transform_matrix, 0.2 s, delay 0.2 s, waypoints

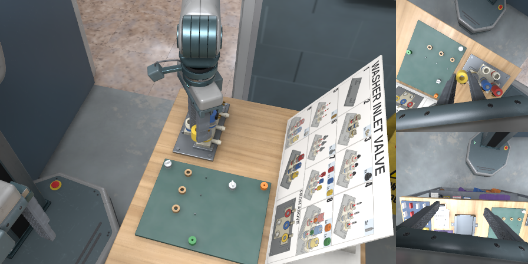R 475 -278 238, 0 0 -100, 0 100 0, 128. L 585 156 121, 0 0 -100, -69 73 0, 31. Camera 777 -346 776, -23 59 -78, 93 36 0
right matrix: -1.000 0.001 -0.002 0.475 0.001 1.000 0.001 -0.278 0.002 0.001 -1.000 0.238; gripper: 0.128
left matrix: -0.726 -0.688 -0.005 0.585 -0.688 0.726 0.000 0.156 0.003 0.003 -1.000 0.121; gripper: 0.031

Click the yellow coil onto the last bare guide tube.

right matrix: -1.000 0.000 -0.002 0.475 0.000 1.000 -0.001 -0.278 0.002 -0.001 -1.000 0.238
left matrix: -0.994 -0.106 -0.005 0.582 -0.106 0.994 -0.001 0.213 0.005 -0.001 -1.000 0.109; gripper: 0.000
